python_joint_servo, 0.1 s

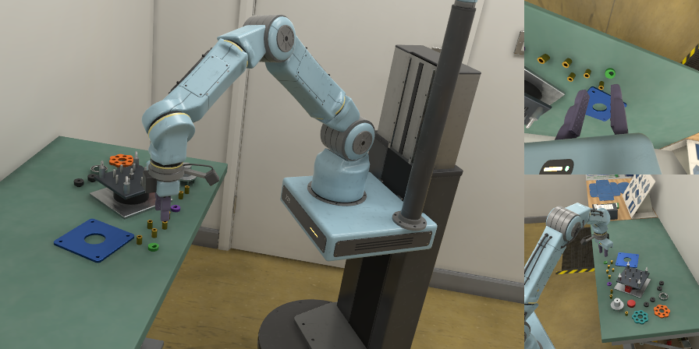R joints -13 43 20 79 -36 71 13, 602 251 87, 0 0 -100, -6 100 0, 34. Torso joints 474. Base. Camera 825 1254 692, -35 -83 -44, -93 34 11
arm.servo_j([-0.234, 0.753, 0.347, 1.380, -0.620, 1.239, 0.231])
arm.gripper.move(0.034)
torso.move(0.474)
base.move(0.000, 0.000, 0.000)

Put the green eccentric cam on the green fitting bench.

arm.servo_j([-0.195, 0.660, 0.387, 1.454, -0.625, 1.272, 0.224])
arm.gripper.move(0.070)
